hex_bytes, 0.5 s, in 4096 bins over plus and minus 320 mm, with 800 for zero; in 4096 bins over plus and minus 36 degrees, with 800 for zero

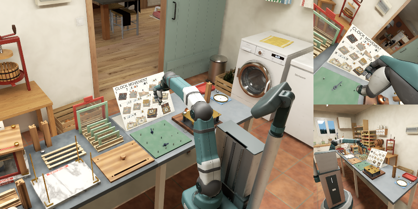R 40 932 1534, 0 100 0, -36 0 93, 32, tips 15 23 124, 21 70 125, 4 70 125. Base. Camera 1186, 2 53 85, 100 -3 0

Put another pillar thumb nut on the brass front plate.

800800800800800800AC1800800800800800800800800800C1A7F179F
